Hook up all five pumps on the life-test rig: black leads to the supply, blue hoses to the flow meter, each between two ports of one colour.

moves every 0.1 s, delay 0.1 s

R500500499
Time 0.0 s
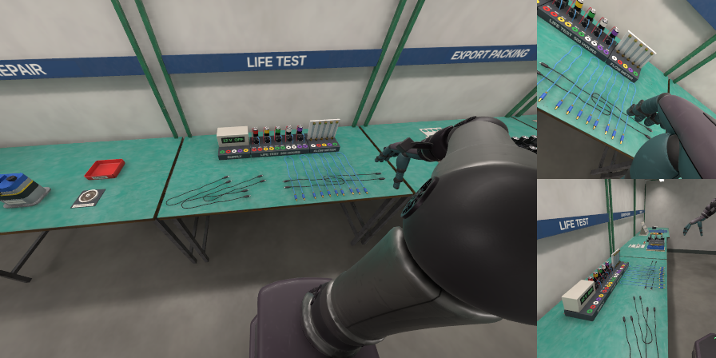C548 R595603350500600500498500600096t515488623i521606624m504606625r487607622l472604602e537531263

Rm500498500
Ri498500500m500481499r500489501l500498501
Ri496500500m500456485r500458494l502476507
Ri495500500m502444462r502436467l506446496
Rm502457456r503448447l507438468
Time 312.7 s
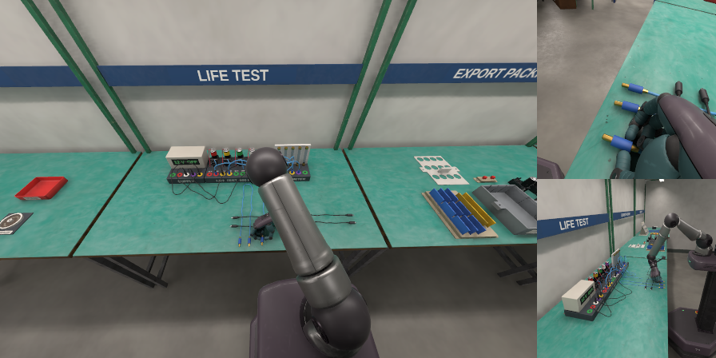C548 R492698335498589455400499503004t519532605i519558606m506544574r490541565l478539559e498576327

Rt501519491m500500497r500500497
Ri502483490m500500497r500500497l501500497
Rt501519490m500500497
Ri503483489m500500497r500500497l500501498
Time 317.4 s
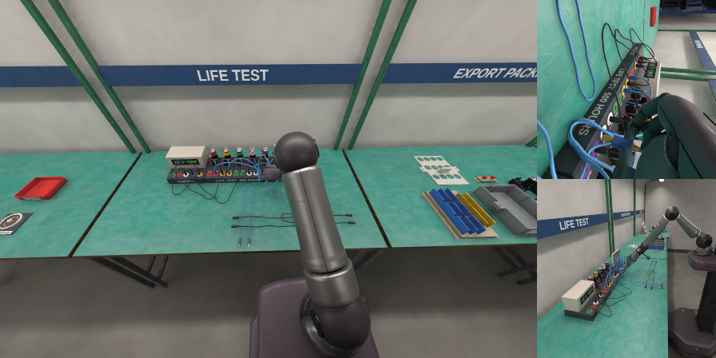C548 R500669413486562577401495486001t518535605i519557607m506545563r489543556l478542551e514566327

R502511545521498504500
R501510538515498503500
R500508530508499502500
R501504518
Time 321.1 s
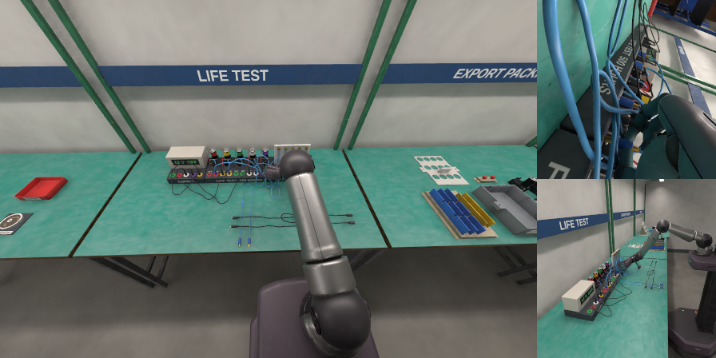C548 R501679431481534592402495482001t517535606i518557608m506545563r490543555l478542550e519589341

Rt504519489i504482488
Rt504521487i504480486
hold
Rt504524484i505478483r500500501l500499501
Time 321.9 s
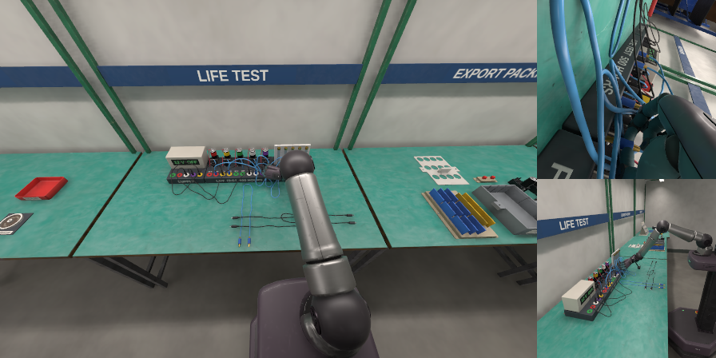C548 R501680432481534592402494482000t516536606i519557608m506545563r490543556l478541551e519590341

R506514500
R506515501
R509515500
R511515497499501499500
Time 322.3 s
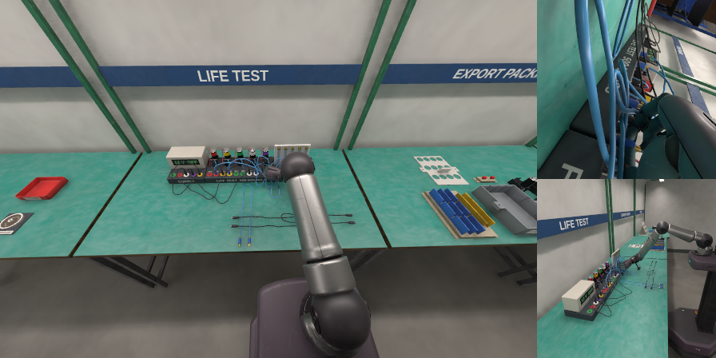C548 R501682432480533592402494481000t514538605i518558608m506545563r490543556l478541551e520592343

R509515494
R506516492
R502515495
R500515499
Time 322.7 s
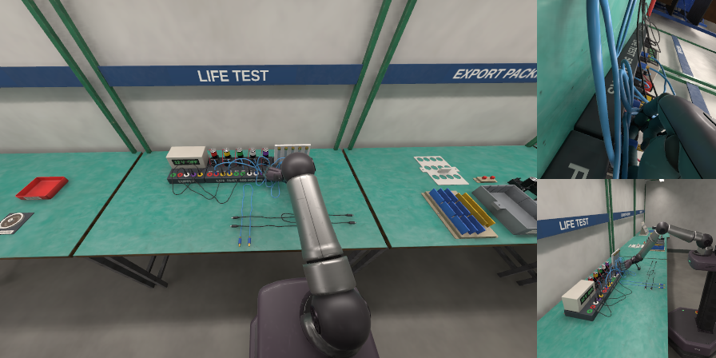C548 R502682432481533592402493482000t513539604i518559608m506545563r490543556l478541551e521593343

R503515503
R507515505
R511514502
R512510498
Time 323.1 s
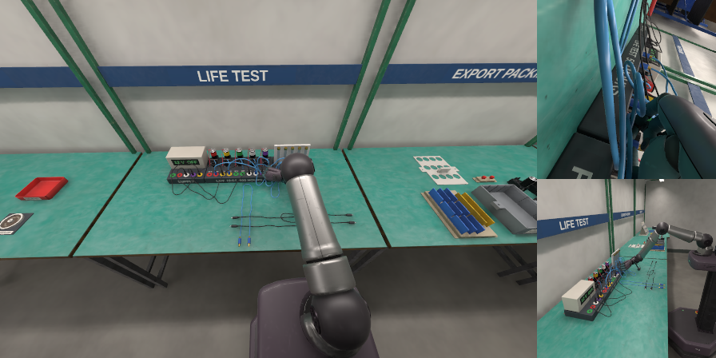C548 R502684432480533592402493482000t512539604i518559608m506545563r490543556l478541551e520594344

R506505495
R499500494t509522484
R498498494t508516490i505478486m500499502r500499501l501500501
Rt505502498i501493495m500499506r500499504l501499503
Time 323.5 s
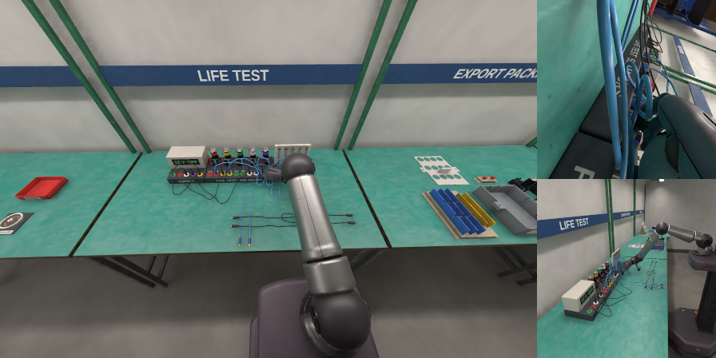C548 R502683431481534592402493482000t513540605i518560608m506545563r490543556l478541551e521593343

R500499495t504491501i500505499m500499510r501496507l501497506
Rt504489501i499507499m500499509r500498508l501498507
Rt503489502i499508500m500498504
Rt502491502i499506501m500500502
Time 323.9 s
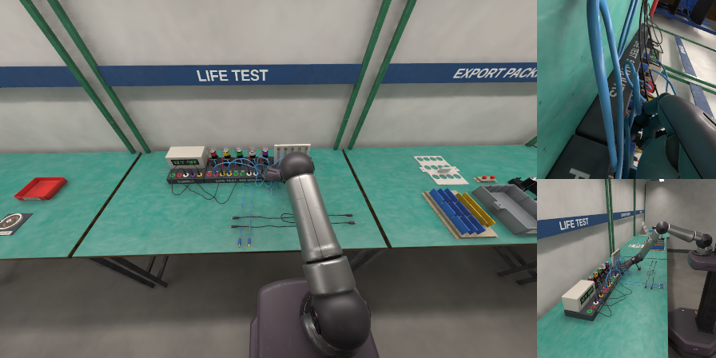C548 R501683430481534592402494482005t516533605i518562607m506543572r490540563l478539557e520592342

Rr500500501l500500501
Rt502495501i500503500r500500501
R502500500t501501499i501497499
R501498500t501509497i502491497m500500497r500501498l501501498
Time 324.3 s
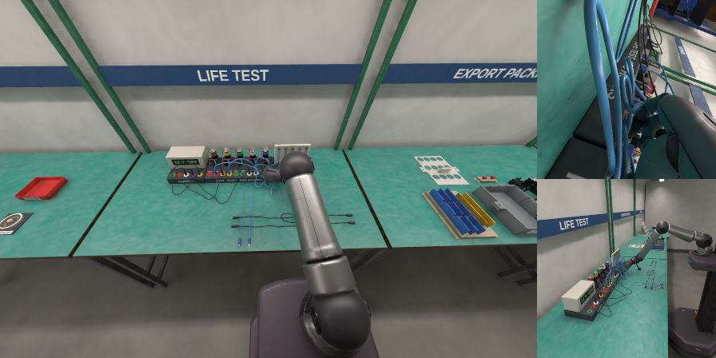C548 R501683430481534592402494482013t517528606i517567607m506543574r490540566l478539559e520592342

R500493501t501515494i503484493r500500497
R499488500t502517493i503485493m500500497l501501497
R499487500t501510496i501492497m500500497r500500497
R499488500t500506498i499496500m500500497r500500497l500500498
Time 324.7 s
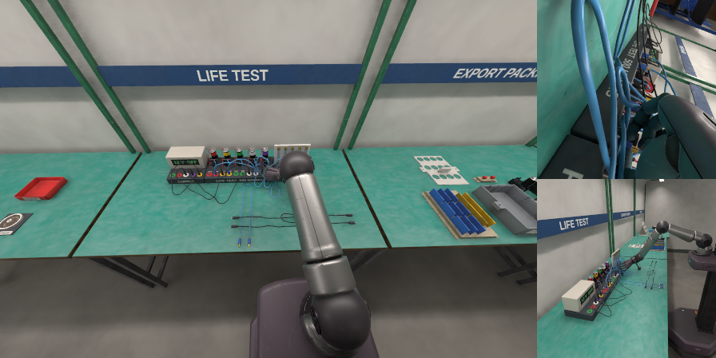C548 R501682430482535592402495482002t518534605i520558604m506543571r490540563l479540557e519590341

R499492500t499502499i498501503m500500497l500500498
Rt499495503i498507505m500500497r500500497l500500498
Rt499487506i498511504m500500506r500500505l500499504
Rt499486505l500499505
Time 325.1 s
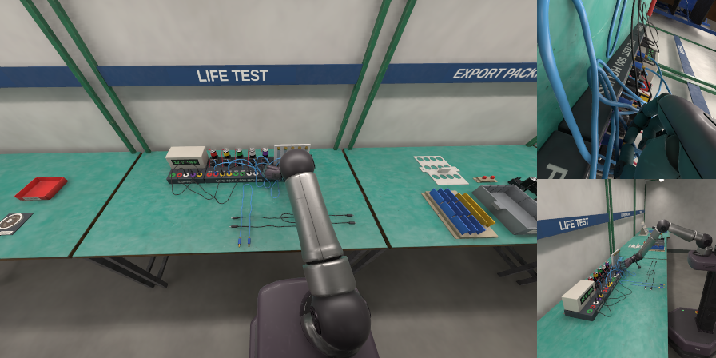C548 R501679430481534592402494482000t518538604i519556605m507543567r490540560l479540555e519588341

Rt499488502i499507501
Ri499504501
Ri500503500
Rt500499499i500500499
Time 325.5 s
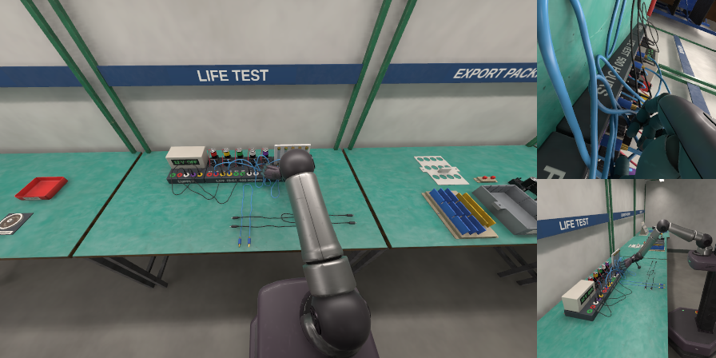C548 R500679430481534592402494482015t517524607i517566608m507543574r490540566l478539559e519588340

R501497495t500508497i501493497m500500498r500500498l501500499
R501494486t501516494i502486494m500500497r500500497l501500497
R501489475t503522491i504481490m500500497
R502484465t501498502i499505503m500500502r500500502l500500501
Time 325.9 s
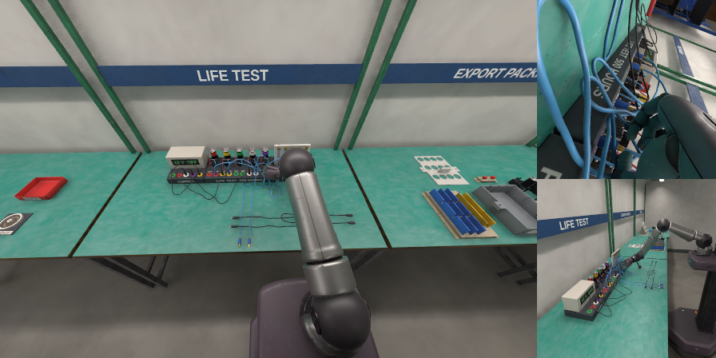C548 R501678428481534592402494482001t517534603i519557604m507543572r490540564l479539558e519587340

R502478459t500491504m500500502r500500502l500500502
R502474456t499489504r500500502
R502471457t499495502m500500501r500500501l500500501
R502470460
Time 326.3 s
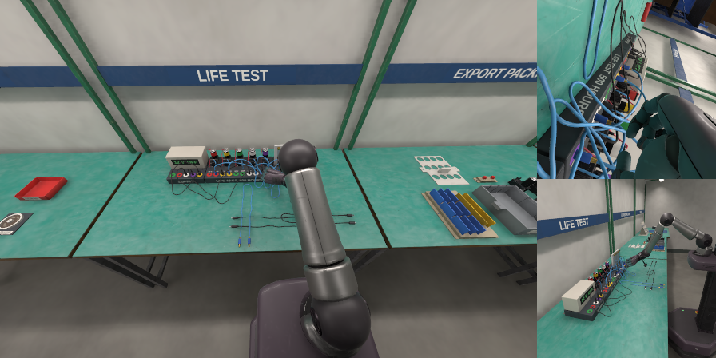C548 R501670414482534592402494482009t518530606i518564608m507543573r490540566l479539559e518576335

R503475469
R502484481
hold
hold
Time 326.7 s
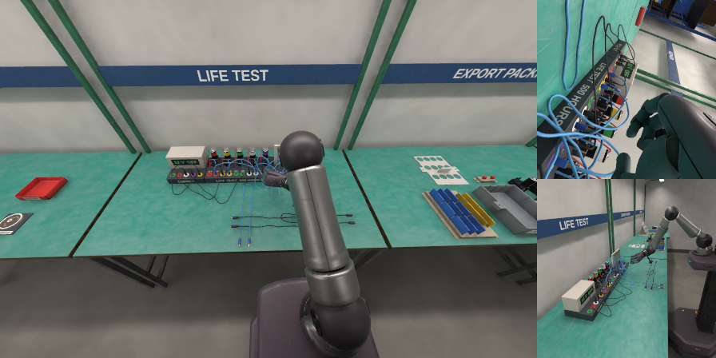C548 R501663405482534592402494482010t517529607i517565608m507543574r490540566l479539560e517566328

hold
hold
R501500499500499500500
R503501499500497498500e496503501
R506502498501494495500
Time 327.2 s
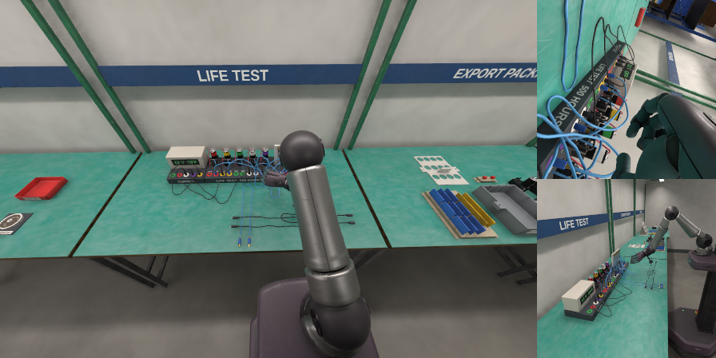C548 R501663404481534592402495482010t517529607i517565608m507543574r490540566l479539560e517565327

R509504496502491492500
R514507494502488489500
R519510491501484486500e498507505
R525512489500481483500e496509506
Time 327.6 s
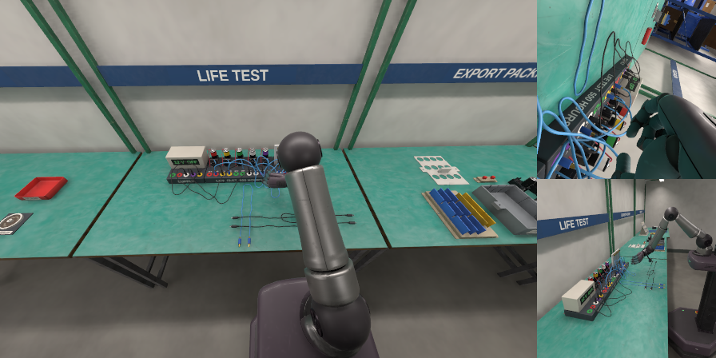C548 R504664403474535590405505470010t517529607i517565608m507543574r490540566l479539560e517567328

R531515485499478480500e496510506
R539516480497476477500e497511507
R548517476494474475500e497512507
R557516472491473473500e497513508
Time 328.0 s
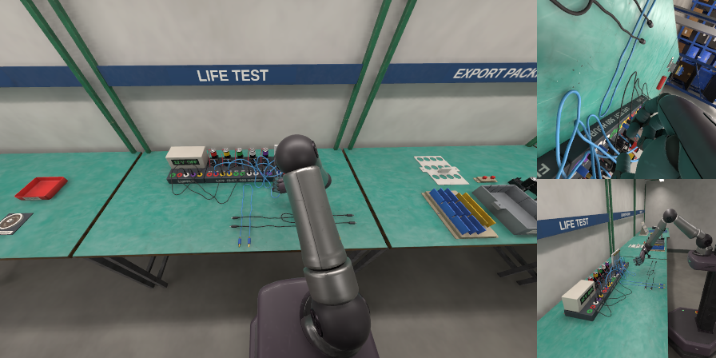C548 R514670397461545580420526446010t517529607i517565608m507543574r490540566l479539560e516570330

R566513468488473471500e497514508
R574507464485474470500e496514507
R579502462482476469500
R581499463477481467500
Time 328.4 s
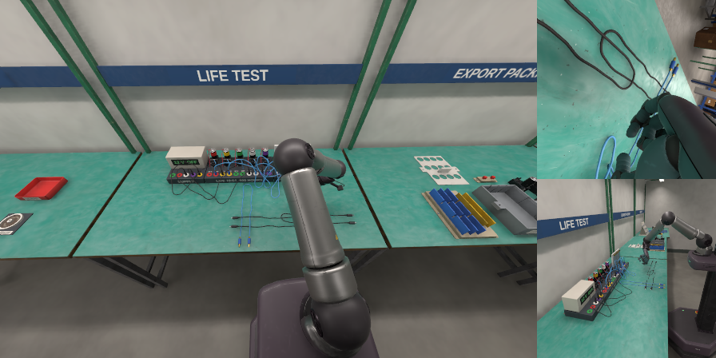C548 R537675385457570558453538420010t517529607i517565608m507543574r490540566l479539560e515574333

R579499466472487464500e492524511
R575497472471493461500e491528512
R569493479472496459500e490530511
R563486485476498459500e490530510
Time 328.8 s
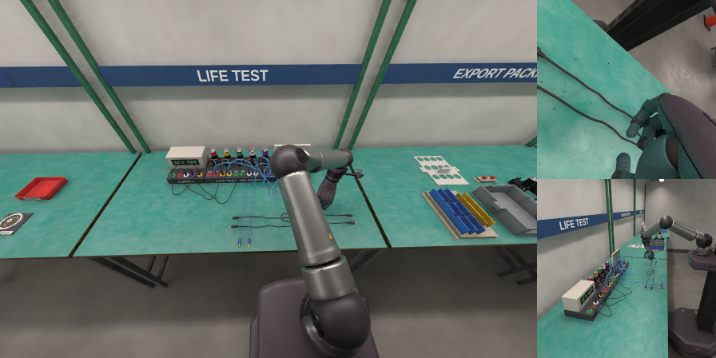C548 R565676372486596525480522405010t517529607i517565608m507543574r490540566l479539560e512581336

R556480491480499461500e491528508
R547477496485499465500e492525507
R538477500488499470500e494521505
R528480502491499476500e495518504
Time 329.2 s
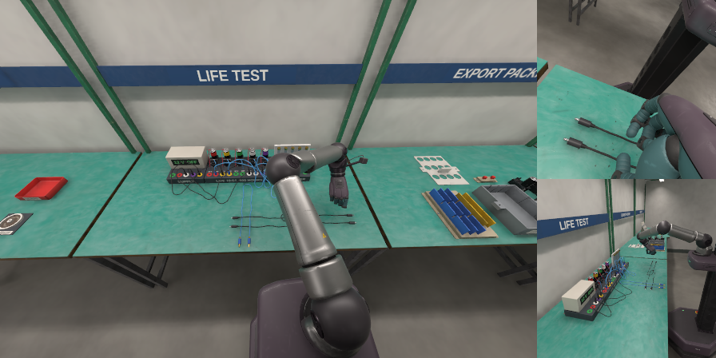C548 R586670367529596501488505401010t517529607i517565608m507543574r490540566l479539560e509590339

R519484502494499482500e497513503
R511490501497499489500e496509501
R505495500
hold
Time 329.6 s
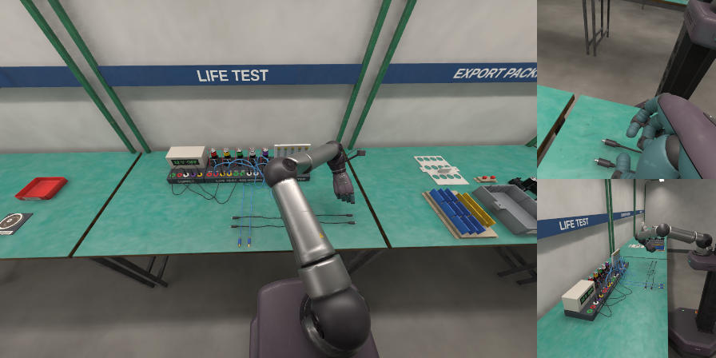C548 R593664368548588495490500400010t517529607i517565608m507543574r490540566l479539560e508595340

hold
R501517499e498518504
R501534499e494537506
R501548499e494549507
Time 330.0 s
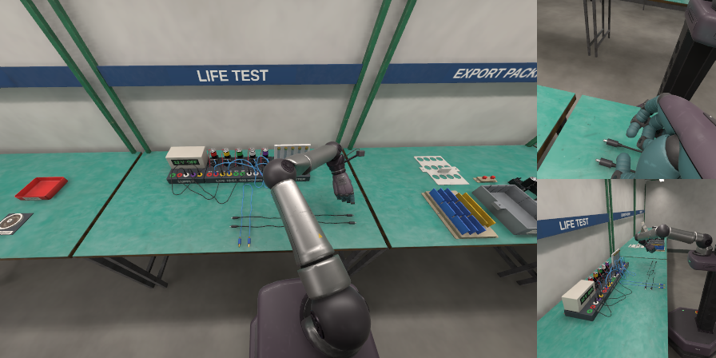C548 R593667368548587495490500400010t517529607i517565608m507543574r490540566l479539560e507597340

R500549499
R500542499
R500532499
R501519499
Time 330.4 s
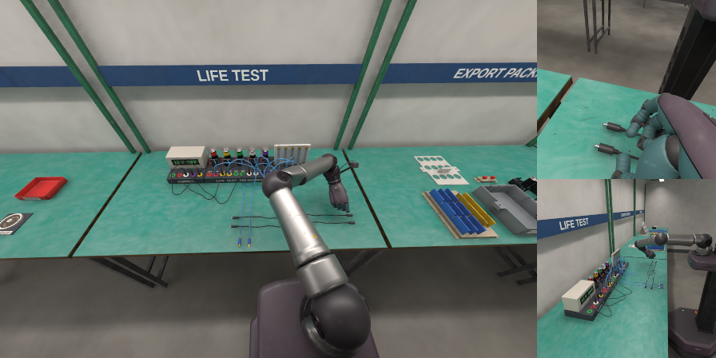C548 R593683368548587495490500400010t517529607i517565608m507543574r490540566l479539560e506611342

hold
R501502499
hold
hold
R510507494500495500500
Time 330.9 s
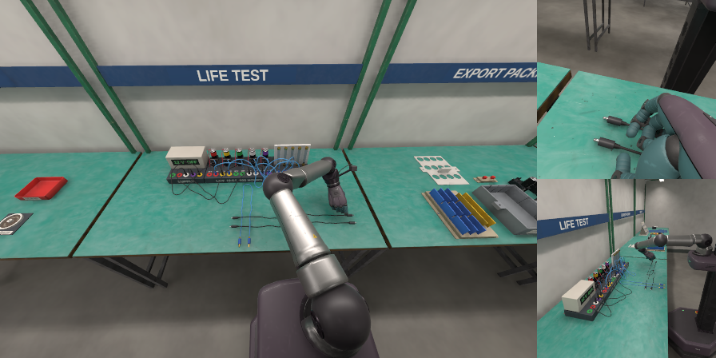C548 R593686368548587495490500400010t517529607i517565608m507543574r490540566l479539560e507614342

R519515490500491500500
R520524489500491500500
R514529493
R506527497
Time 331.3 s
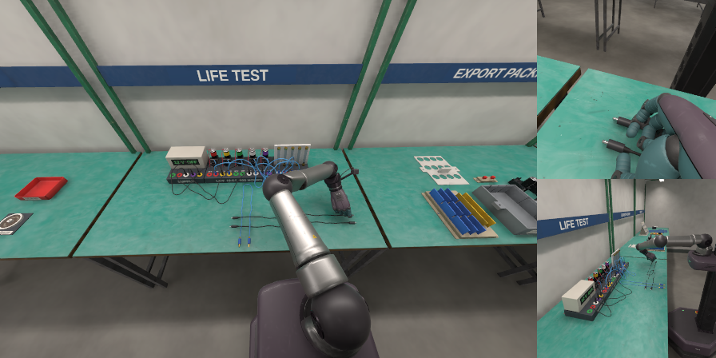C548 R598691366549587499498500400010t517529607i517565608m507543574r490540566l479539560e507616343

R502522498
R501512499
hold
Rt500505500i500495500
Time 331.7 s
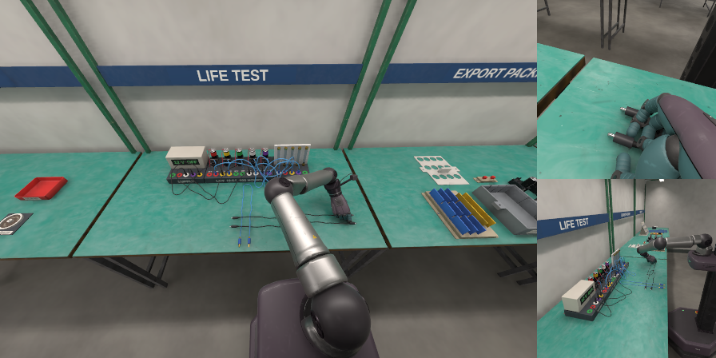C548 R599698365549587500499500400010t518529606i518565608m507543574r490540566l479539560e508621343

hold
hold
Ri501495500
hold
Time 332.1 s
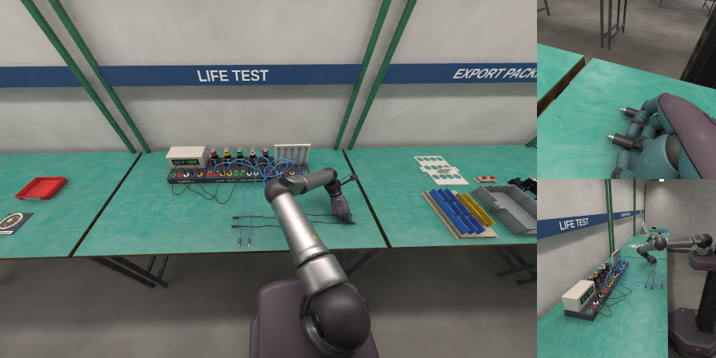C548 R599698365549587500499500400006t518532606i518563608m507543574r490540566l479539560e508621343

Rt499498500i500495500
Rt499497500i500496500
Ri500496501
Ri500496501
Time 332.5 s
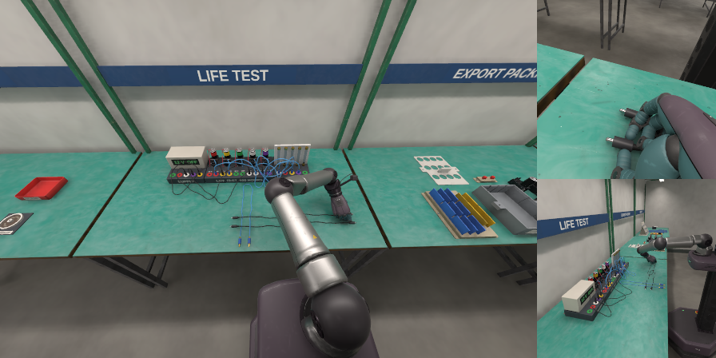C548 R599698365549587499499500400005t518532606i518560607m507543574r490540566l479539560e508621343

R500504501i500496501
Ri500496501
Ri500495501
Rt500503500i501497499
